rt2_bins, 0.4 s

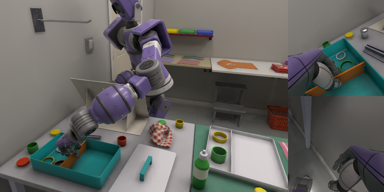R 141 -178 684, -37 15 -91, 84 -36 -40, 30, tips 15 24 124, 21 69 126, 4 69 125, -12 70 122. L 490 387 864, -12 -10 -99, -70 71 2, 3, tips 15 -38 125, 24 -56 126, 6 -56 125, -10 -43 57. Base. Camera 536 1051 1388, -44 -81 -40, -88 47 2

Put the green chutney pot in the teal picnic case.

0 128 128 128 128 128 128 175 128 128 128 128 128 128 128 128 128 128 128 128 128 128 128 128 128 128 215 128 132 128 128 123 128 128 123 128 128 129 132 128 128 128
